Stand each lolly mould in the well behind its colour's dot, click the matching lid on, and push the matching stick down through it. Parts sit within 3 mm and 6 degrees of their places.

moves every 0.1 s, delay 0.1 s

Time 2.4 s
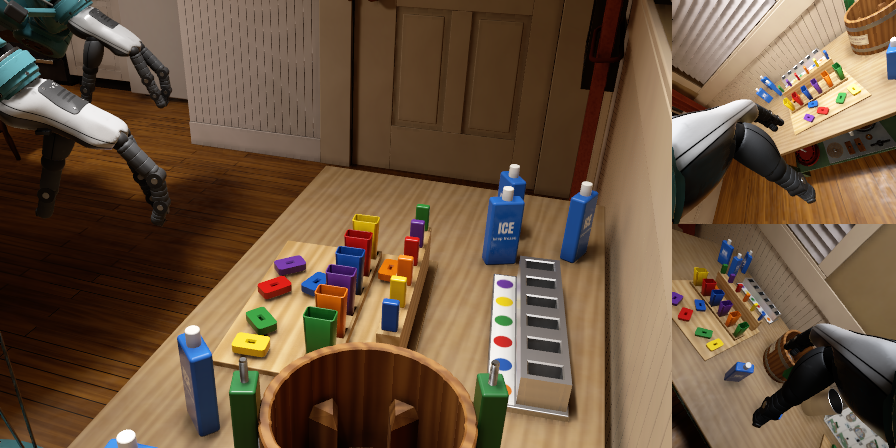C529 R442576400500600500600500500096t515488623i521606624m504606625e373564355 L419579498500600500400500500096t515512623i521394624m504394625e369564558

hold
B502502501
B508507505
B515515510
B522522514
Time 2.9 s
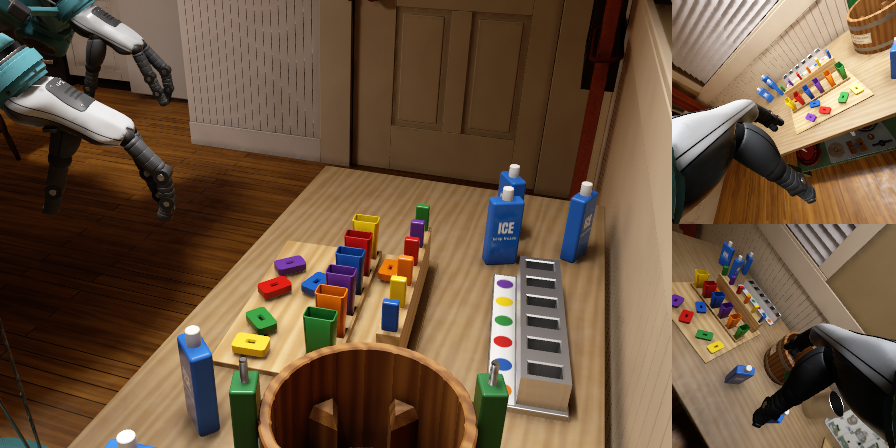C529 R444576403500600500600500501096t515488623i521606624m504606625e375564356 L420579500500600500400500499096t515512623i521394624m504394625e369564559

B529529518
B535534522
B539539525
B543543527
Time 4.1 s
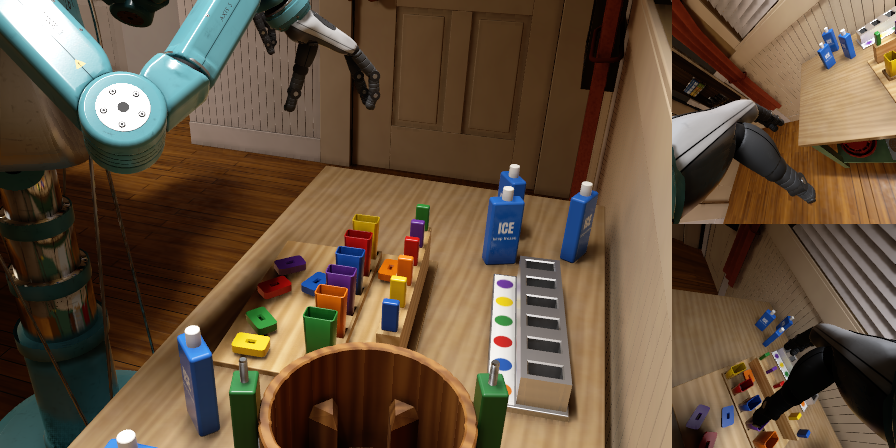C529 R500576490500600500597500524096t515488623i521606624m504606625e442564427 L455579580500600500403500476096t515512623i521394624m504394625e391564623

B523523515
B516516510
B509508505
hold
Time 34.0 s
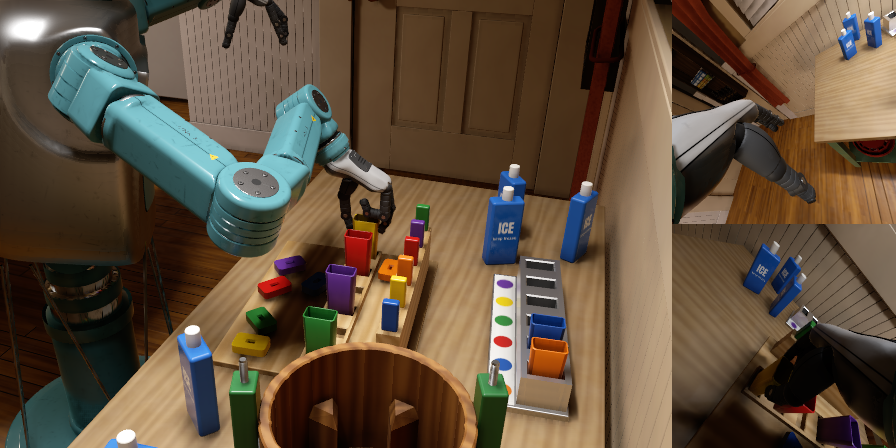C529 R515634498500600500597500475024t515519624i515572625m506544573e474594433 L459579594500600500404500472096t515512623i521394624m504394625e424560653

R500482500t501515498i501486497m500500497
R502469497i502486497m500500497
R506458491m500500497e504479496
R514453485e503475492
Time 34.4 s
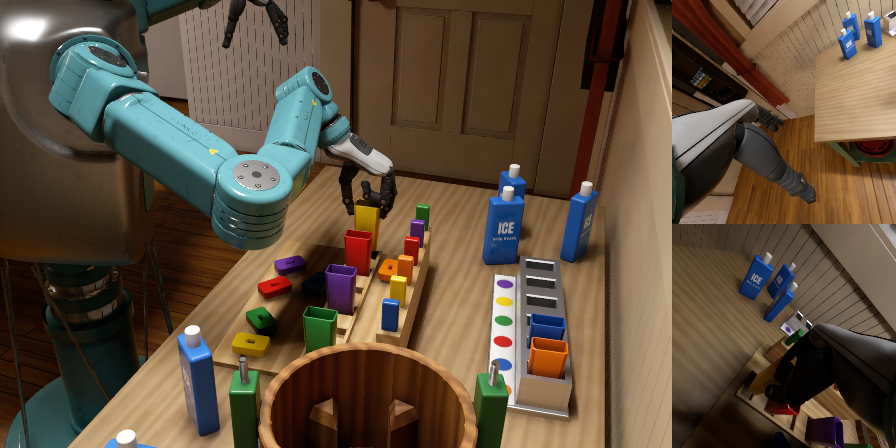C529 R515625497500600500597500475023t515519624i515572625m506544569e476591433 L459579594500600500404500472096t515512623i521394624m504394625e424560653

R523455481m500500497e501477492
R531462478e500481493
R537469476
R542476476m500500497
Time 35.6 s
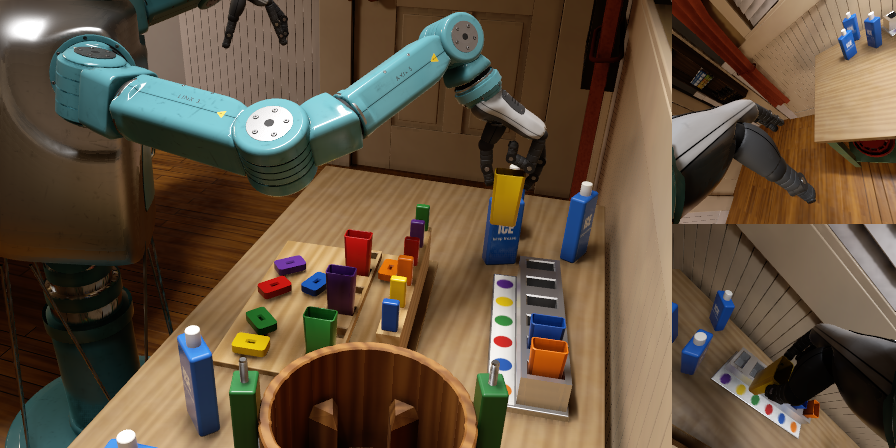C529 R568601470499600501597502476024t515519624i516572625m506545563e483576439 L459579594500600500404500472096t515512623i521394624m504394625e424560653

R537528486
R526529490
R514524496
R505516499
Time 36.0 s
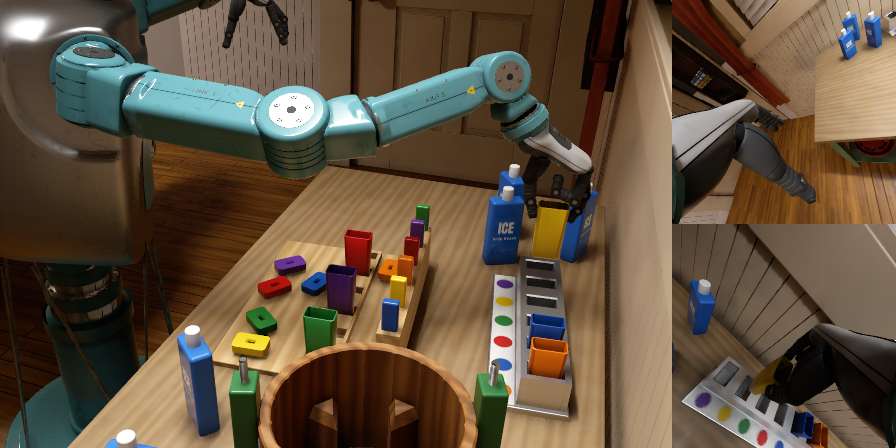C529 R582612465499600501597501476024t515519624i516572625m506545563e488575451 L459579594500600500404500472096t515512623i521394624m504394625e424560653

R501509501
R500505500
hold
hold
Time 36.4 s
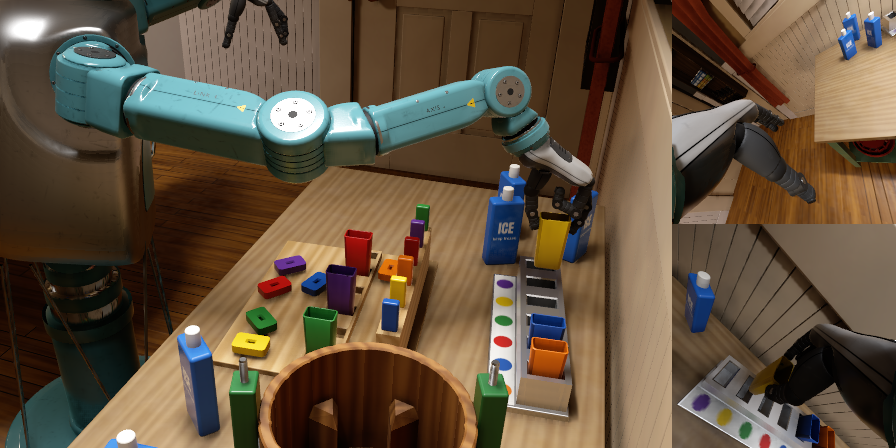C529 R582615465500600500597500476024t515519624i516572625m506545563e488577452 L459579594500600500404500472096t515512623i521394624m504394625e424560653

hold
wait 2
R499510501
R498520501500501501500
R499522500e497507499
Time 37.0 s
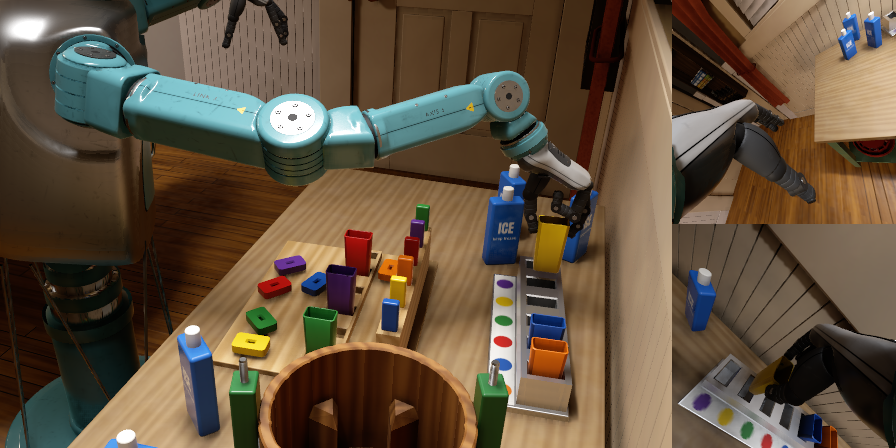C529 R582618465500600500597500476024t515519624i516572625m506545563e488578452 L459579594500600500404500472096t515512623i521394624m504394625e424560653

R500517500e498505499
R500515500e498506500
R500518501e498507501
R500521500
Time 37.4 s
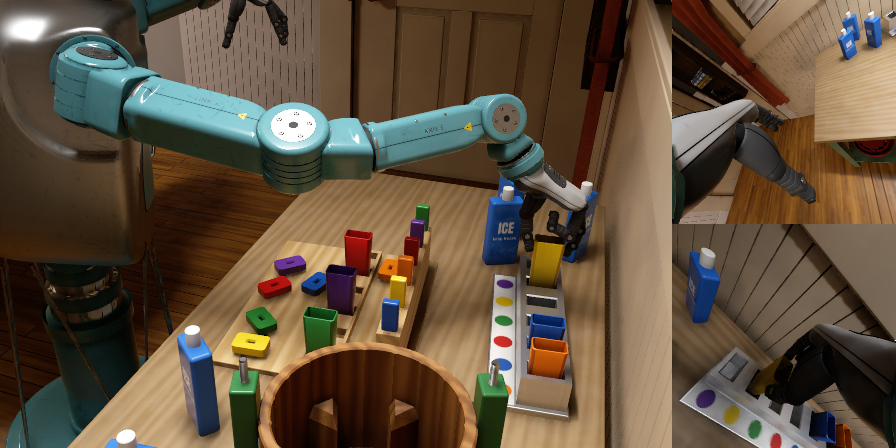C529 R582626465499600500597501475024t515519624i516572625m506545563e488581452 L459579594500600500404500472096t515512623i521394624m504394625e424560653

R500522500
R500518500
R500512500
R500506500
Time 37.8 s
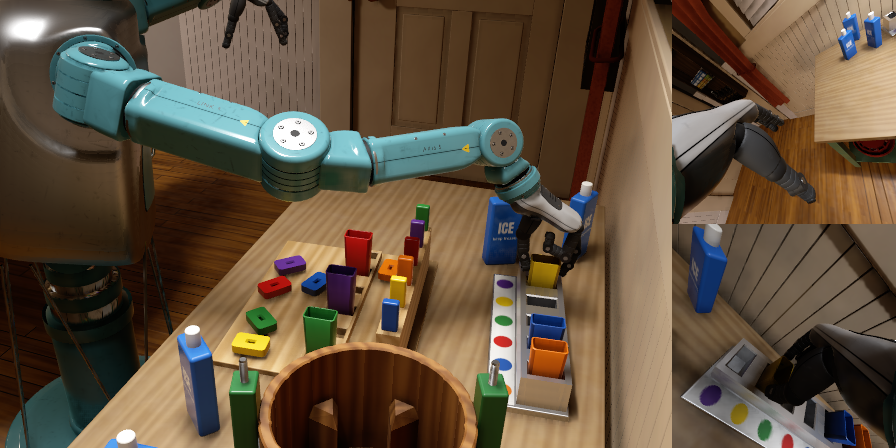C529 R582634465499600500597501475024t515519624i516572625m506545563e487584453 L459579594500600500404500472096t515512623i521394624m504394625e424560653

hold
R500503499500500500500
hold
hold
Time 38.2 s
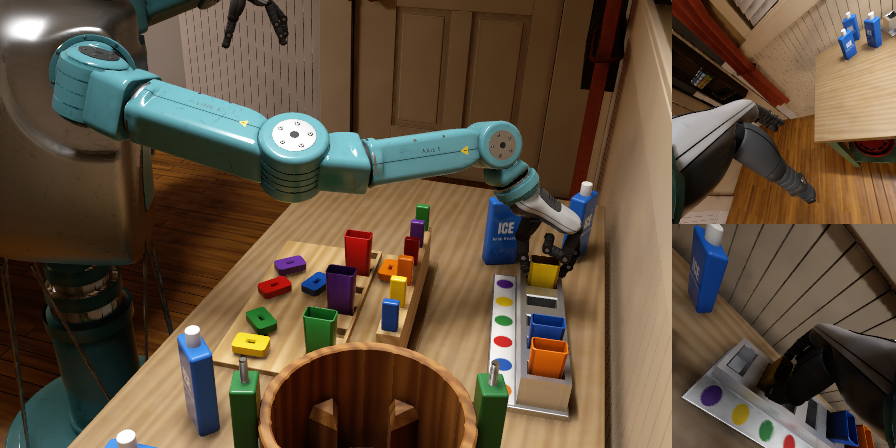C529 R582635465500600500597501475024t515519624i516571625m506545563e487585453 L459579594500600500404500472096t515512623i521394624m504394625e424560653

R500501499t502511498i501490498
R500500499t500504500i500497500
Rt500499500i500501500
R500498499t500499500i500501500
R500490499t500498500i500502500
R499478500t500498500i500502500
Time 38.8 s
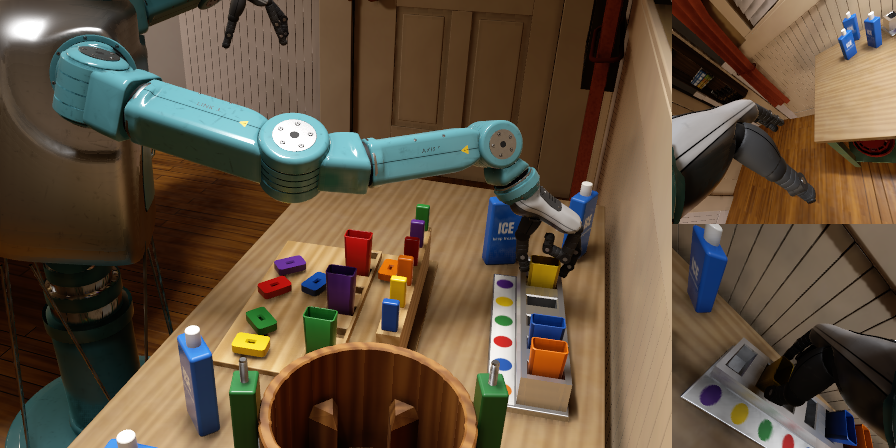C529 R582634465499600500597501475027t515517624i515573625m506545563e487585453 L459579594500600500404500472096t515512623i521394624m504394625e424560653

R495468502t500495500i500506500m500500502
R488463504t500494500i500507500m500499506
R476466507t500496500
R464470510i500503500m500500506
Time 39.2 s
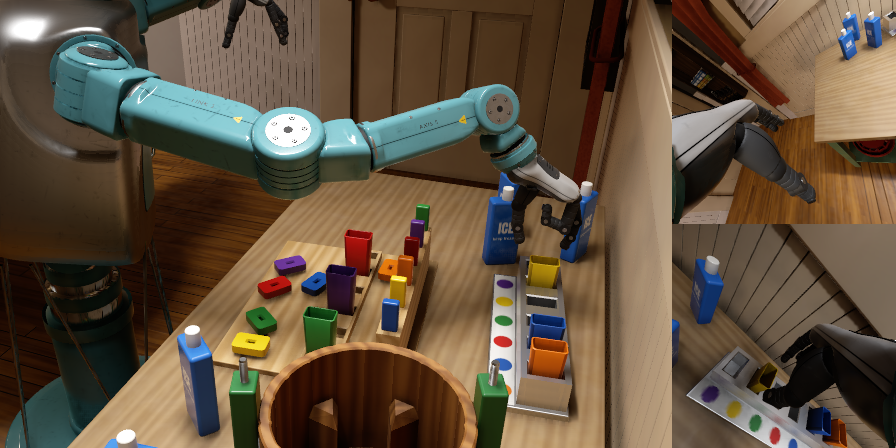C529 R578620466500600500597500475035t515512625i515580625m506544566e487581448 L459579594500600500404500472096t515512623i521394624m504394625e424560653

R456477512m500500506e483497466
R452482513m500500505
R450487514
R450491514
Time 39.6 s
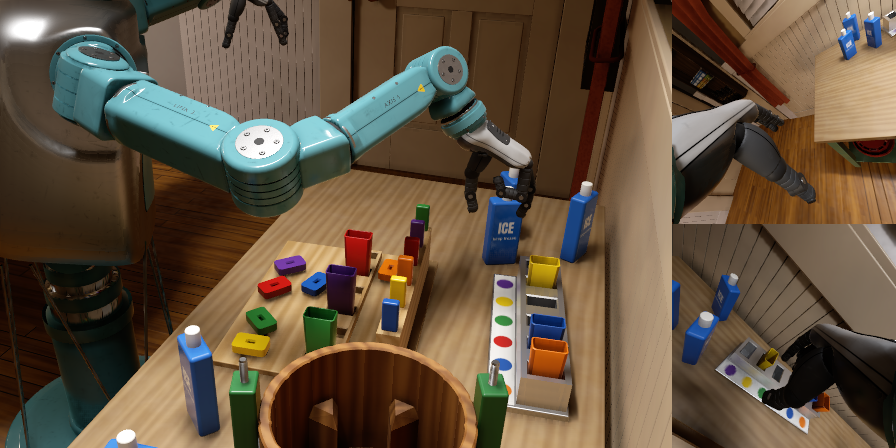C529 R559610471501600500597499475036t515511624i515581625m506544573e480580434 L459579594500600500404500472096t515512623i521394624m504394625e424560653

R449495514500501501500m500500501
R449499515
R449502515
R449505515e489498487
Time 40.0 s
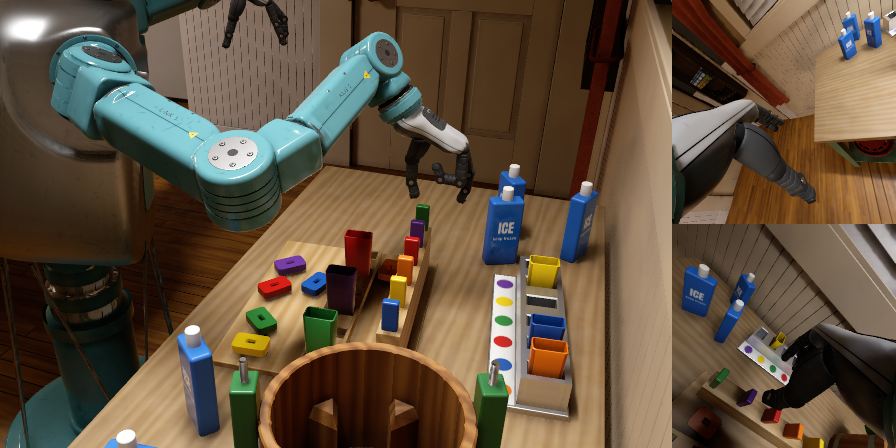C529 R538609477501600500597499474036t515511624i515581625m506544574e473581426 L459579594500600500404500472096t515512623i521394624m504394625e424560653

R450510514
R453516514
R461523512
R471527509
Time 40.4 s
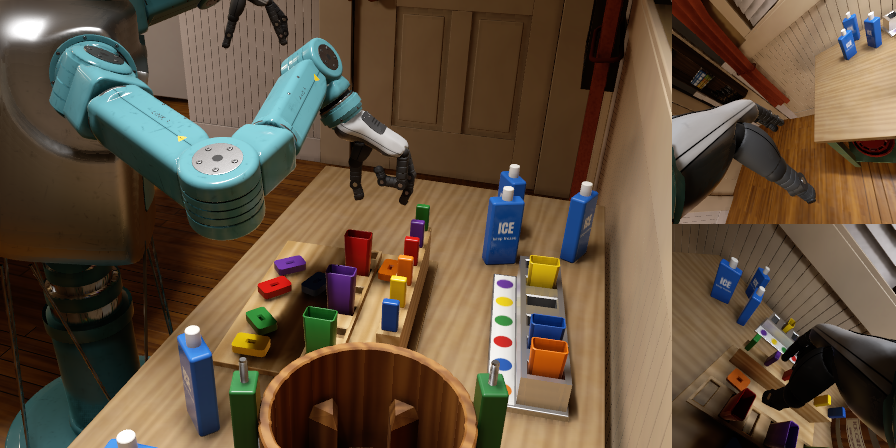C529 R517613483501600500597499474036t515511624i515581625m506544574e469581422 L459579594500600500404500472096t515512623i521394624m504394625e424560653

R483523505
R493517502
R499510500
R500505500
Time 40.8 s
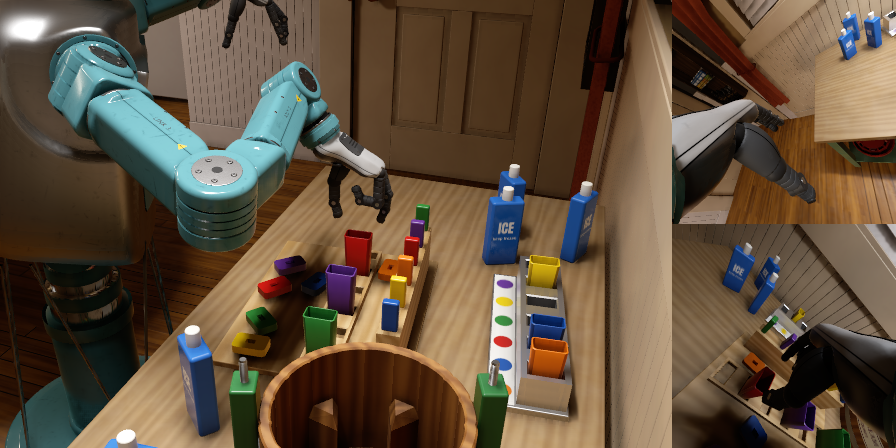C529 R511622485500600500597500474036t515511624i515581625m506544574e467585421 L459579594500600500404500472096t515512623i521394624m504394625e424560653

R500502500
hold
hold
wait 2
R500508500
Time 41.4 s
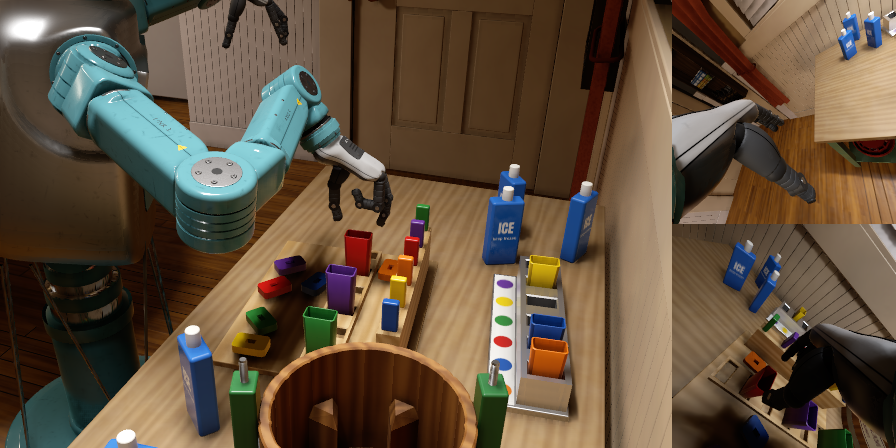C529 R511623485500600500597500474036t515511624i515581625m506544574e467585421 L459579594500600500404500472096t515512623i521394624m504394625e424560653

R501517500500499500500
R501521500
R500520500
R499517500
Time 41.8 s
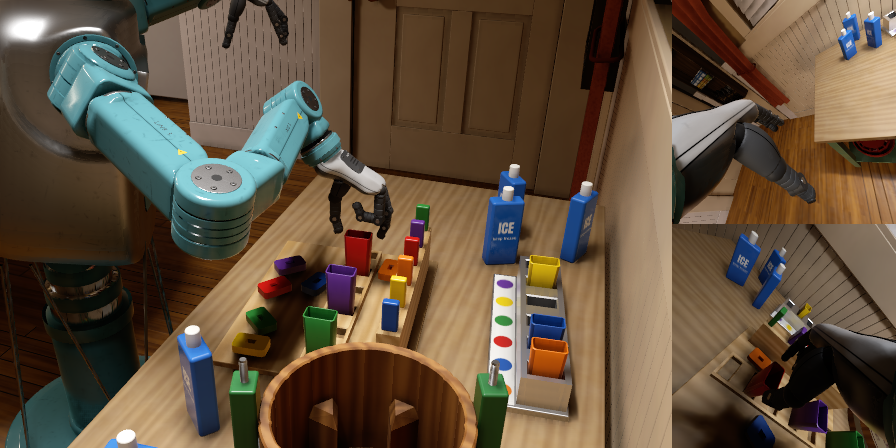C529 R511630484500600500597500475036t515511624i515581625m506544574e466587420 L459579594500600500404500472096t515512623i521394624m504394625e424560653

R500513500
R500507500
hold
hold
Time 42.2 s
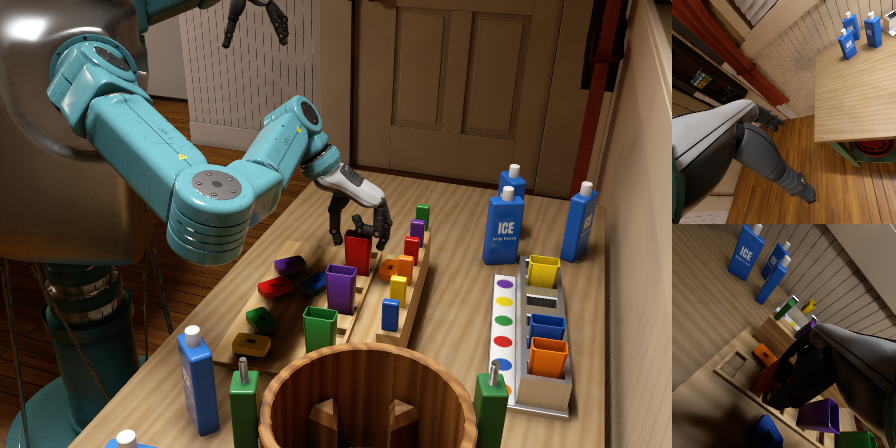C529 R511634485500600500597500475036t515511624i515581625m506544574e465589420 L459579594500600500404500472096t515512623i521394624m504394625e424560653

hold
Rt501505500i500495500
hold
Ri500495500
Rt500504500i500495500
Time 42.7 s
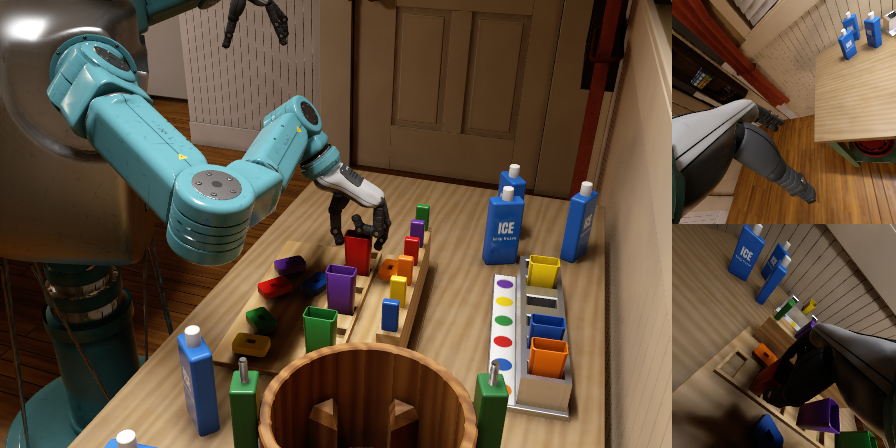C529 R511634485500600500597500475030t515515625i515577625m506544574e465589420 L459579594500600500404500472096t515512623i521394624m504394625e424560653

Rt500504500i500495500
Rt500504500i500495500
Rt499500500i500495500
Rt500504499i500495499m500500499
Rt501510498i501491498m500500497
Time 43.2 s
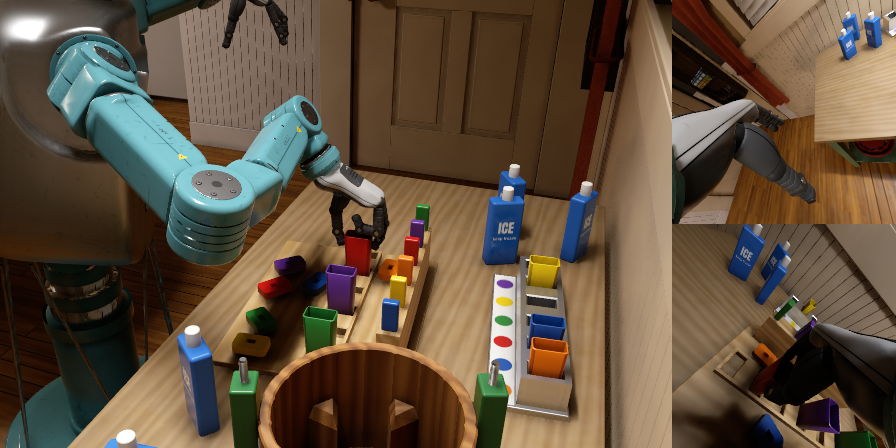C529 R511634485500600500597500475026t515517625i515572626m506544574e465589420 L459579594500600500404500472096t515512623i521394624m504394625e424560653

Rt501516497i501487497
R500494500m500500497
R500483500t501516497i502486497m500500497
R503471498m500500497
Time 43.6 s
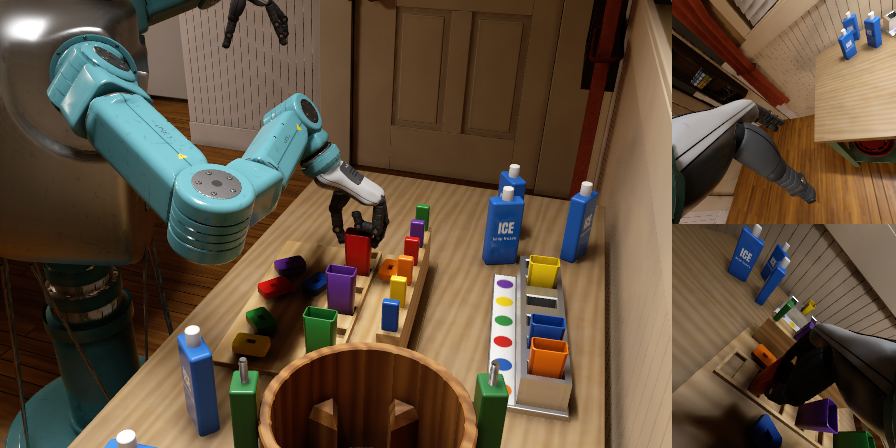C529 R511632485500600500597500475024t515519624i515571625m506544571e465589420 L459579594500600500404500472096t515512623i521394624m504394625e424560653

R507460495m500500497e505482499
R513455491
R521456486m500500497
R527462480
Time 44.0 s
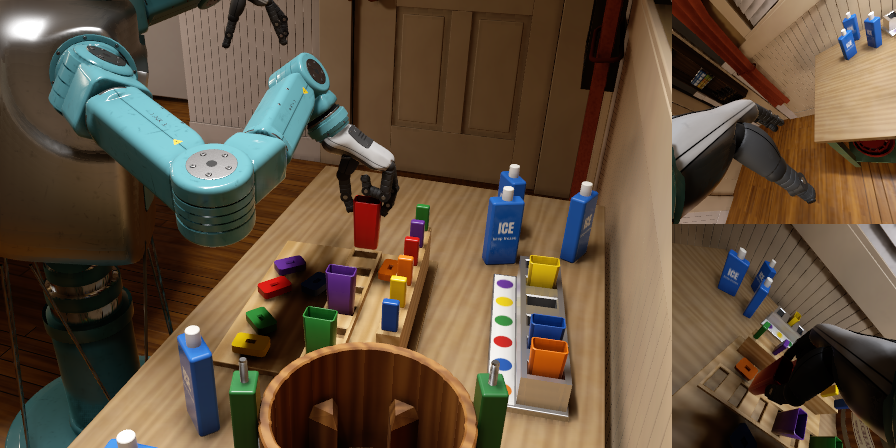C529 R515615482500600500597500475023t515519624i516572625m507544567e467582420 L459579594500600500404500472096t515512623i521394624m504394625e424560653

R532467477t501515498m500500497
R536473475
R539478473
R540483472m500501498
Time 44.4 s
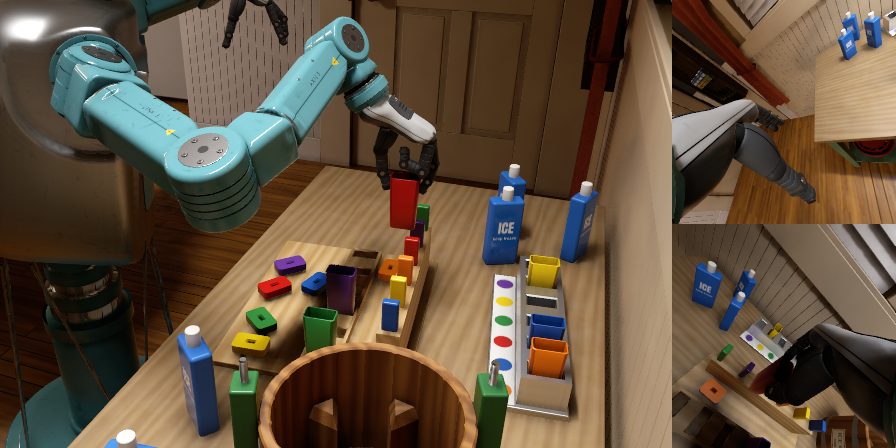C529 R530602472499600500597501475023t515519624i516572625m507544564e467577419 L459579594500600500404500472096t515512623i521394624m504394625e424560653

R541488471
R542493471500499499500
R543497470
R543502470
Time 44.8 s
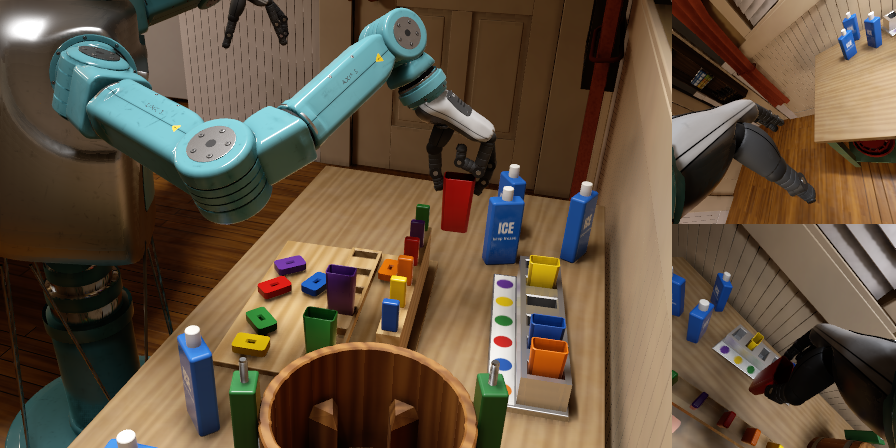C529 R547597459499600501597501476024t515519624i516572625m507545563e470576421 L459579594500600500404500472096t515512623i521394624m504394625e424560653

R543507471e512497513
R542513472
R540519472
R535526476
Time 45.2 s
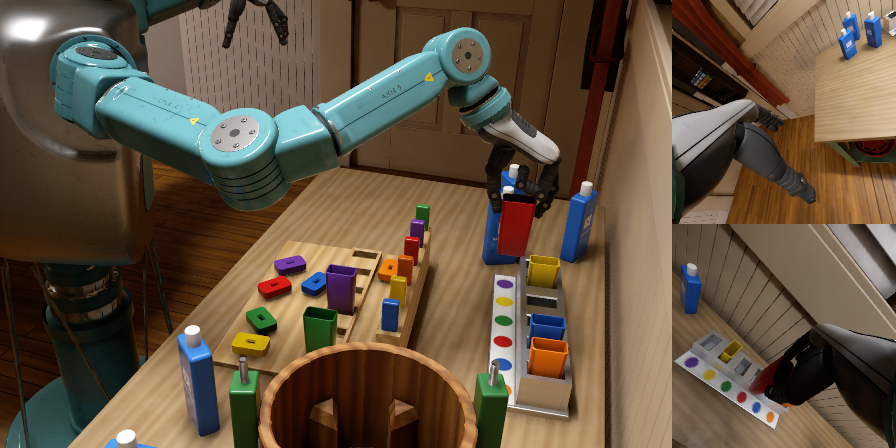C529 R565601447499600501597502476024t515519625i516572625m507545563e476575428 L459579594500600500404500472096t515512623i521394624m504394625e424560653

R527530482
R517528488
R509522494
R503514499499500499500
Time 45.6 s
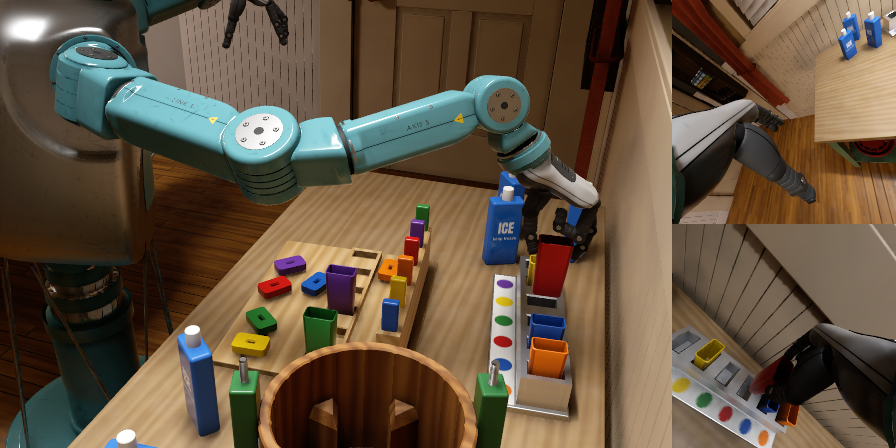C529 R575612440499600501597501476024t515519625i516572625m507545563e481577435 L459579594500600500404500472096t515512623i521394624m504394625e424560653

R501508500
R500504500
hold
hold
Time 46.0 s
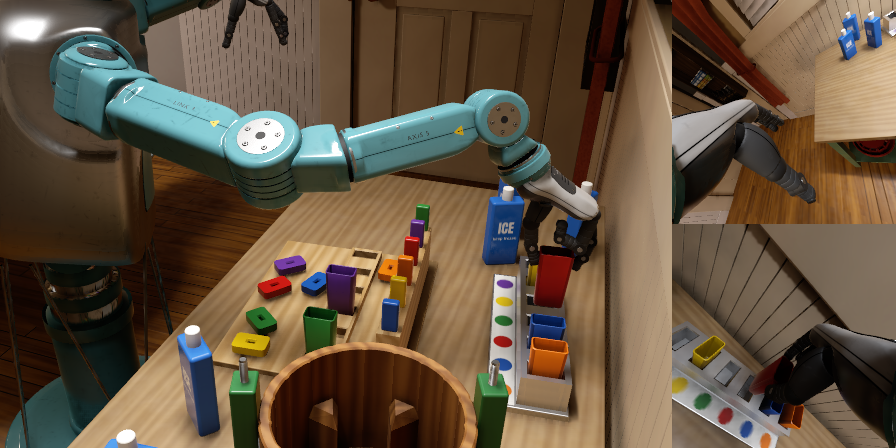C529 R576615440500600500597500476024t515519625i516572625m507545563e481578436 L459579594500600500404500472096t515512623i521394624m504394625e424560653

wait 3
R500511499
R500521499500501500500
R500522500t502515497
R500516500
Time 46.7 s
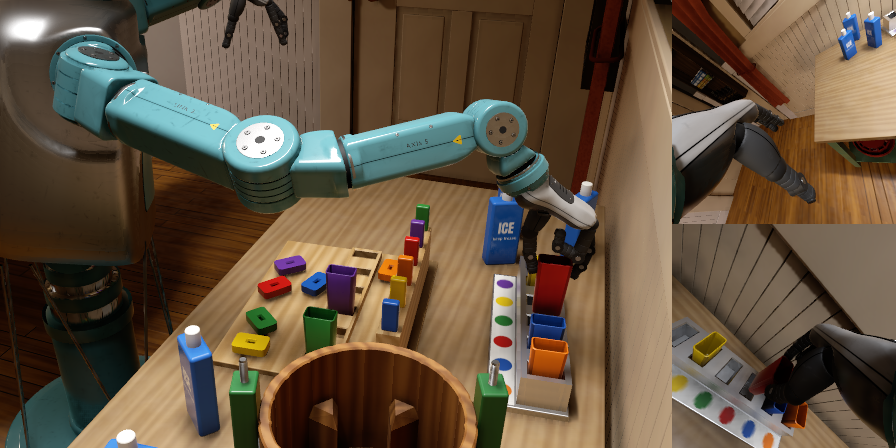C529 R576620439500600500597500476024t515519625i516572625m507545563e480580436 L459579594500600500404500472096t515512623i521394624m504394625e424560653

R500515500
R500517500
R500521500
R500523500
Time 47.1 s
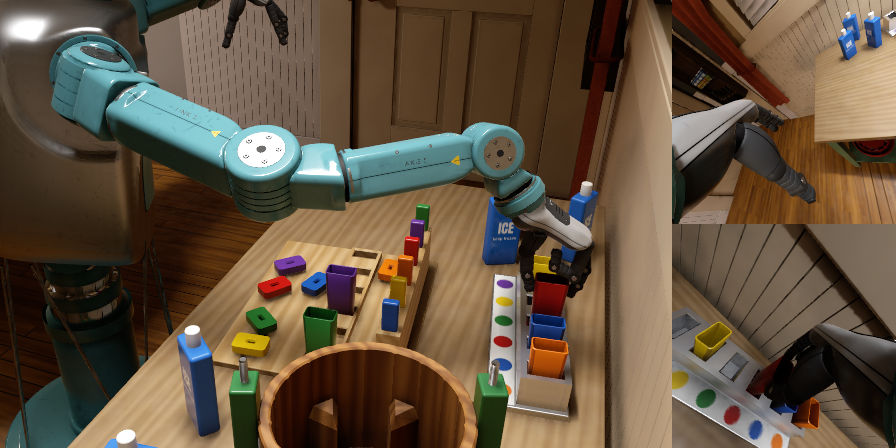C529 R576627439500600500597500475024t516519624i516572625m507545563e480583436 L459579594500600500404500472096t515512623i521394624m504394625e424560653

R500519501
R500512500
R500505500
hold
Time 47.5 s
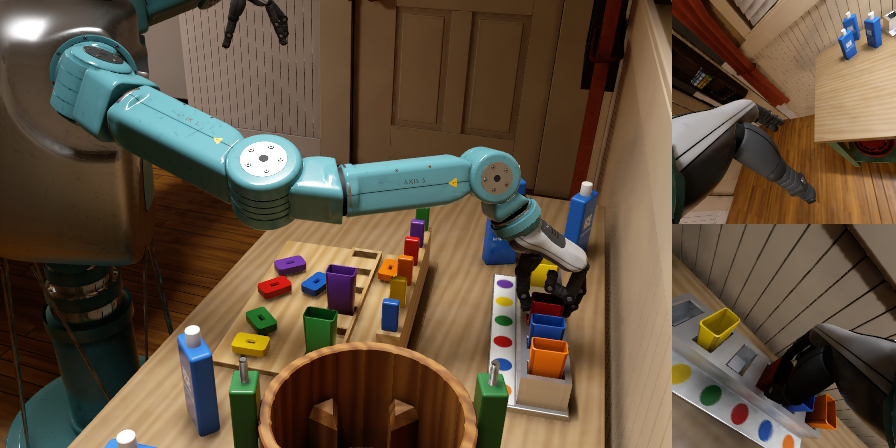C529 R576635440500600500597500476024t516519624i516571625m507545563e480586437 L459579594500600500404500472096t515512623i521394624m504394625e424560653

hold
R500501499500500501500t501511498i500489498
R500500499t500504500i500496500
Rt500499500i500501500
R500498500t500499500i501501500
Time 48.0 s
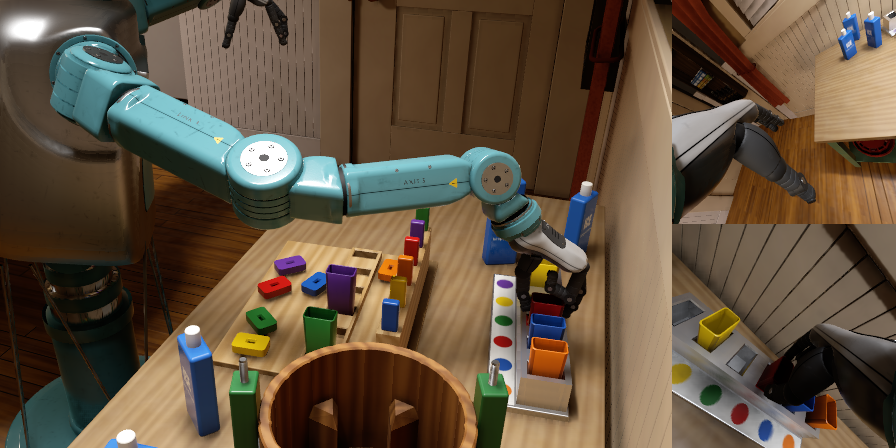C529 R576635440499600500597501476025t516519624i515572625m507545563e480586437 L459579594500600500404500472096t515512623i521394624m504394625e424560653

R500489500t500498500i500502500
R499477500t500498500i500502500
R493466499t500495500i500506500m500500502
R485461498t500494500i500507500m500499506e489485479
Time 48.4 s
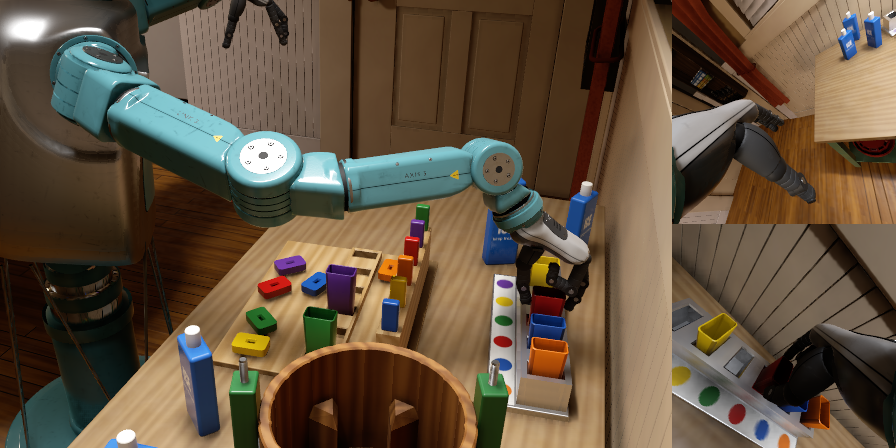C529 R575630440499600500597501476028t516516625i516574626m507545563e480584436 L459579594500600500404500472096t515512623i521394624m504394625e424560653

R471464496501500500500t500496500i500506500m500498507
R458471495502500500500m500499507
R450478494503500500500m500500506
R448483494
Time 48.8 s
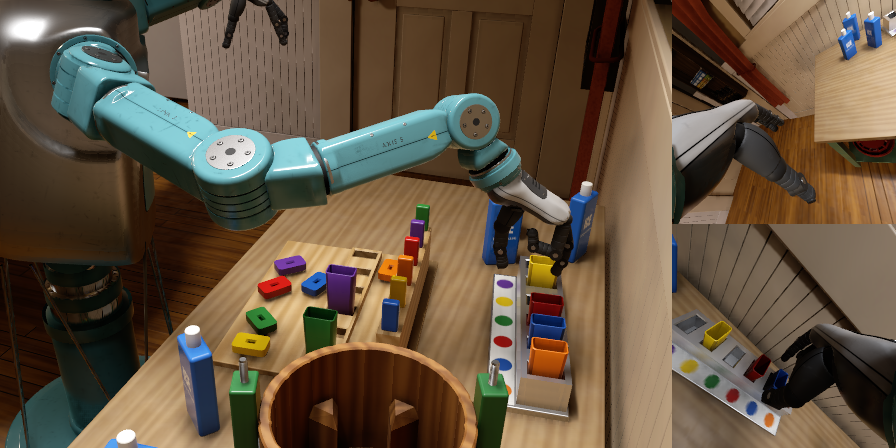C529 R564615438500600501597500475036t516511625i516581626m507543570e471580423 L459579594500600500404500472096t515512623i521394624m504394625e424560653

R446487494502500500500
R445490493503501500500
R445494493m500500501
R445497494503500500500
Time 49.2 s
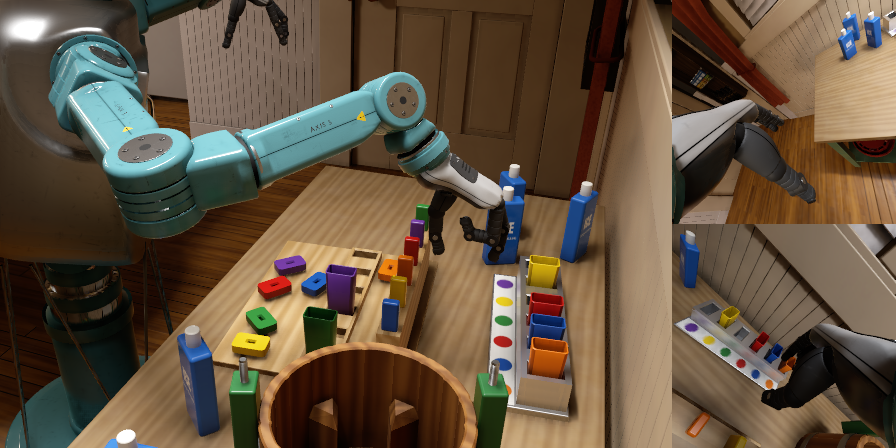C529 R541609435502600504597499475036t516511625i516581626m507543574e452572407 L459579594500600500404500472096t515512623i521394624m504394625e424560653

R445501494503500500500e445463485
R444504493503500501500
R446509493503500501500
R448516494503500500500
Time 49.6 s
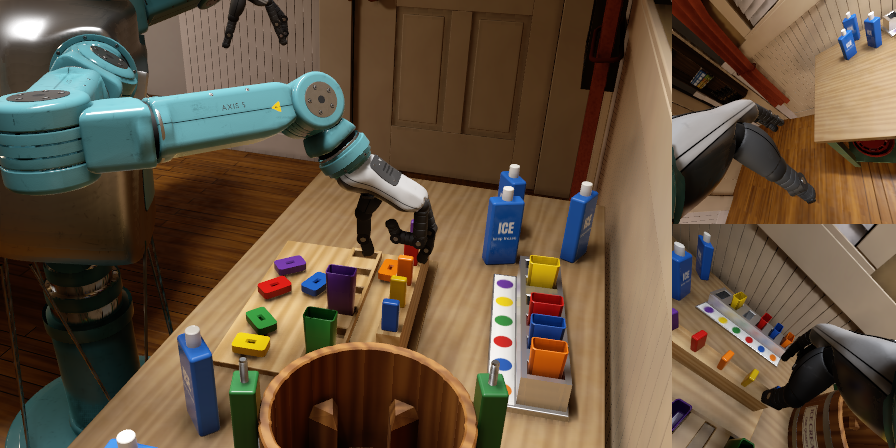C529 R518609433503600506597499474036t516511625i516581626m507543574e428556401 L459579594500600500404500472096t515512623i521394624m504394625e424560653

R455523495503500500500
R465527496
R480524498
R492518499
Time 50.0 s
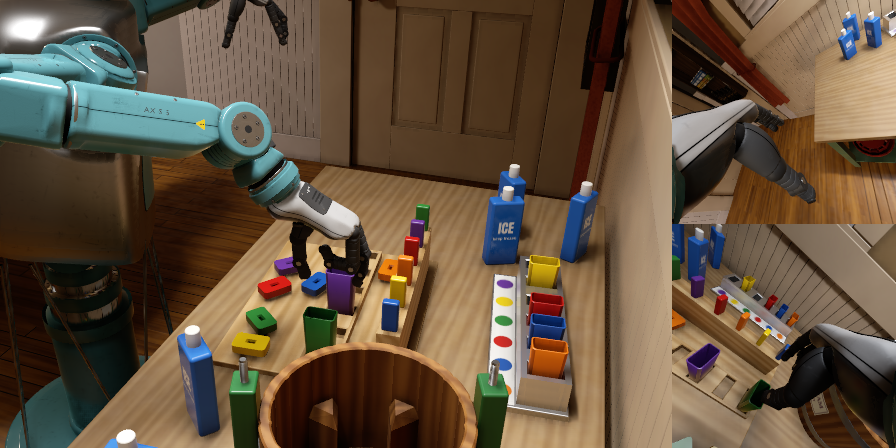C529 R499617430503599510597499474036t516511625i516581626m507543574e411547402 L459579594500600500404500472096t515512623i521394624m504394625e424560653

R498512499
R500506500
R500502500
hold
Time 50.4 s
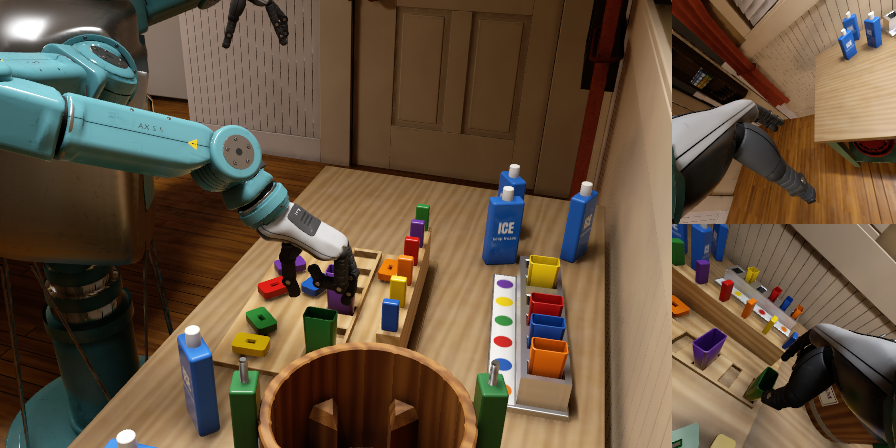C529 R497623430503599510597500474036t516511625i516581626m507543574e410548402 L459579594500600500404500472096t515512623i521394624m504394625e424560653

hold
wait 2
R501509500e502507498
R501518500
R501521500
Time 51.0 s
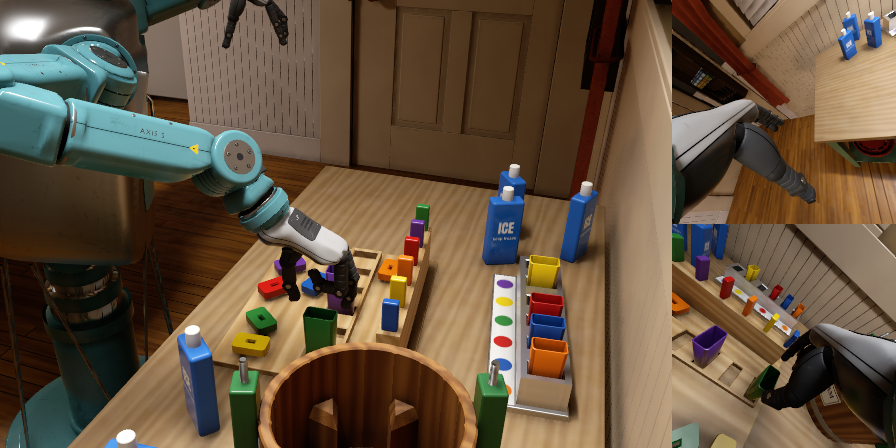C529 R497626430503599510597500474036t516511625i516581626m507543574e411549401 L459579594500600500404500472096t515512623i521394624m504394625e424560653

R500520500
R500517500
R500513500
R500507500
